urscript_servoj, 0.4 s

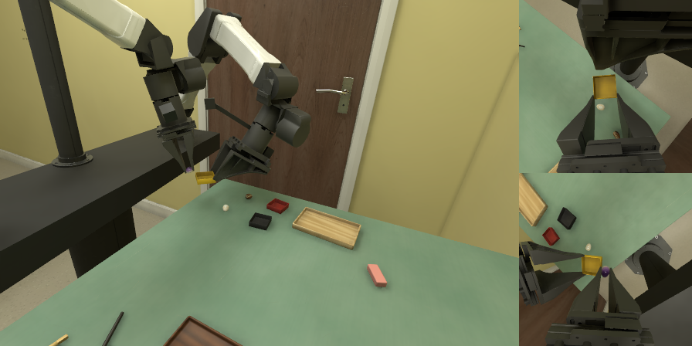R joints 63 19 101 49 102 -61, 297 -5 108, 28 7 -96, -80 -53 -27, 14. L joints 26 42 79 72 61 60, 343 34 88, -38 -35 -85, -62 79 -5, 39. Camera 587 -454 334, -25 88 -41, 95 30 6
servoj([1.0919, 0.3296, 1.7615, 0.8581, 1.7879, -1.0678]) # right
rq_move(208) # right
servoj([0.4510, 0.7314, 1.3776, 1.2535, 1.0633, 1.0445]) # left
rq_move(124) # left

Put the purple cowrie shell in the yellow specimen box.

servoj([1.0912, 0.3358, 1.7530, 0.8580, 1.7879, -1.0696]) # right
rq_move(212) # right
servoj([0.4922, 0.7756, 1.2979, 1.2839, 1.0603, 1.0723]) # left
rq_move(136) # left
